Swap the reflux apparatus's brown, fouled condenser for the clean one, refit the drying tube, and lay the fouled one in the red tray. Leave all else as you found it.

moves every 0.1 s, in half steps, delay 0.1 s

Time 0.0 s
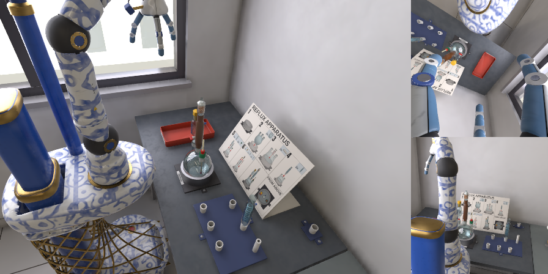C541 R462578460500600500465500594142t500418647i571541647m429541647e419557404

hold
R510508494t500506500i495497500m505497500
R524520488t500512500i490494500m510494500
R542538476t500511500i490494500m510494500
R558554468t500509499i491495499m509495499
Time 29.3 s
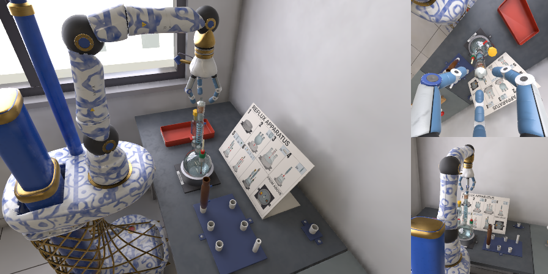C541 R503612437500600501577499563059t500462647i532519647m468519647e427557407

R509498428532514511500
R510508424533514509500
R509514426533514509500i501501500m499501500
R509518428533514509500
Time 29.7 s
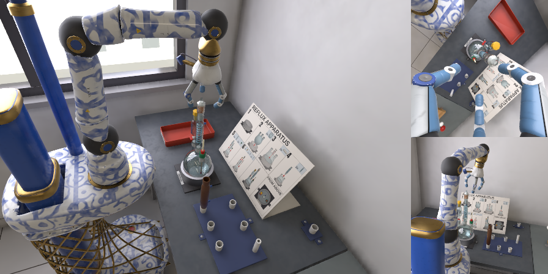C541 R505610422495597525584490554079t500453647i541523647m459523647e428557404

R509526434533514509500
R508534438532514511500
R507544440532514511500
R509552442533514509500e572514517
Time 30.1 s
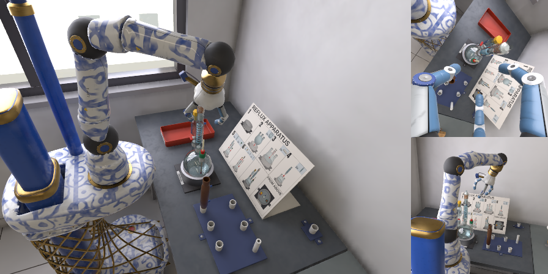C541 R506614411492589546589485544080t500452647i542524647m458524647e433558405

R505562448533514509500
R506568452532514511500
R506572454532514511500
R505574456533514509500
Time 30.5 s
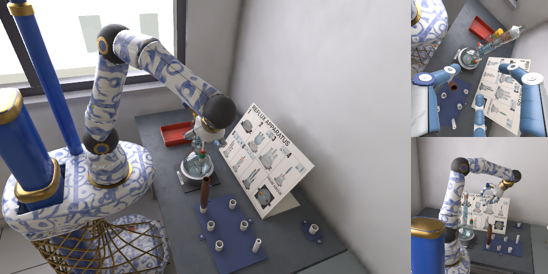C541 R508628399492572569594483529080t500452647i542524647m458524647e455564406

R503574457533514509500e581544457
R502574459532516511500e570546438
R502574459532516511500e560548423
R504574460533514509500e549554414
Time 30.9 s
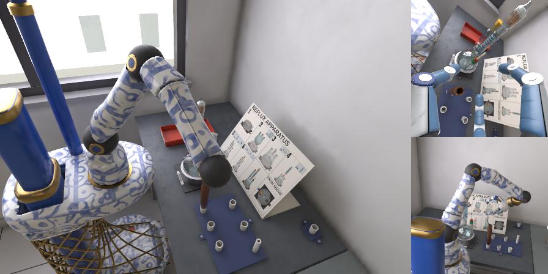C541 R509641392496555583597484516080t500452647i542524647m458524647e467571398

R504574460533514509500e543560408
R503576457532514511500e534566403
R502574459531516508500e524570401
R502576459531516508500e512576400
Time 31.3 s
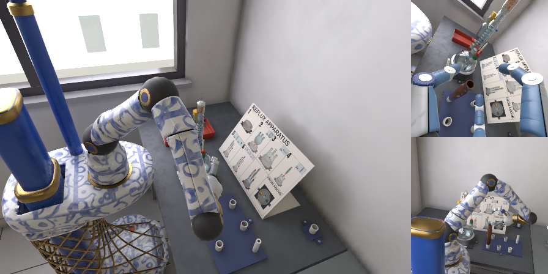C541 R510658382502530595599489501080t500452647i542524647m458524647e478588374

R504578462533516509500e501586395
R504584460532514511500e489596392
R503588466529514510500e483600400
R500590475521512506500e477596415
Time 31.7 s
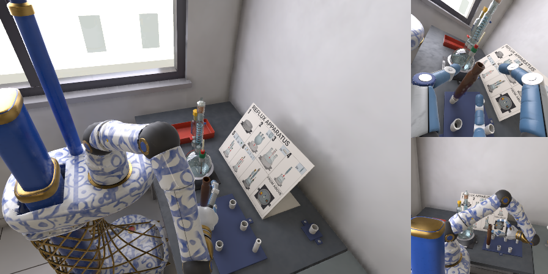C541 R511674374511508599599497490080t500452647i542524647m458524647e477608352

R502590494512508503500e476586434
R504584509e472570447
R504556526e478538467
R504522532e488506489
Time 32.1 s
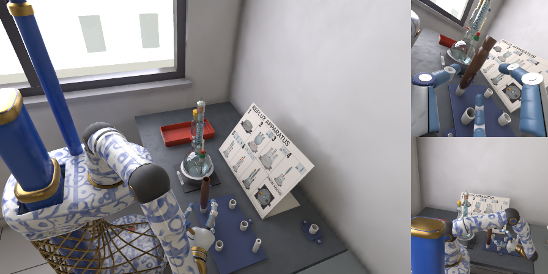C541 R512689373515499599599500485080t500452647i542524647m458524647e473621342

R502504525e499492502
hold
R500498500
R500498500500500500500
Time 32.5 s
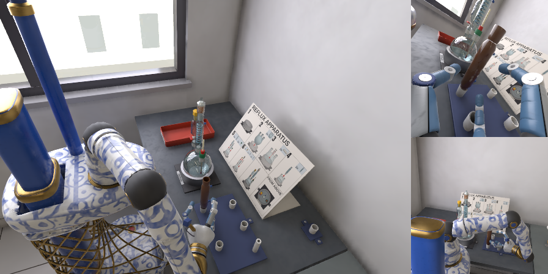C541 R512692378515500599599500485080t500452647i542524647m458524647e472622341

hold
hold
hold
R503500513t500502500i498499500m502499500
R503498528t500506499i493496499m507496499
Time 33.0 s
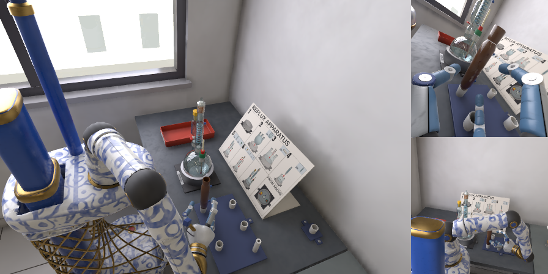C541 R512692378515500599599500485080t500452647i542524647m458524647e472621341

R504498540t500501500i499500500m501500500
R503498542t500504500i495497500m505497500
R504498538t500502500i498499500m502499500
R503498528i497498500m503498500
